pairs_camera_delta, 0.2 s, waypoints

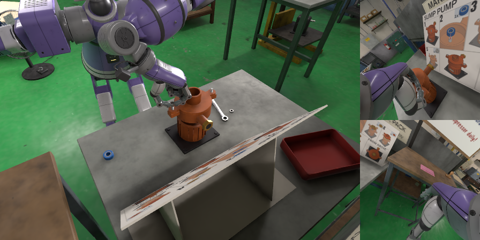R -563 -14 495, 2 70 71, 36 66 -66, 96, tips 15 -12 123, 21 106 124, 4 106 125, -13 107 122. L -20 -37 599, 2 70 71, -98 14 -11, 2, tips 18 -34 106, 18 -58 108, 7 -45 65, -10 -42 58. Base. Camera 550, -2 -70 -71

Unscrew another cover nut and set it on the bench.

R: position x=+0 y=+0 z=+0 | L: position x=-1 y=-6 z=-5 rotation rx=+0.0 ry=+0.5 rz=+0.6 grip=-2 thumb thumb_x=+0 thumb_y=-2 thumb_z=-1 index index_x=+1 index_y=+3 index_z=-2 middle middle_x=+0 middle_y=+0 middle_z=+2 ring ring_x=+0 ring_y=+1 ring_z=+1 | base forward=+0 left=+0 turn_left=+0.0
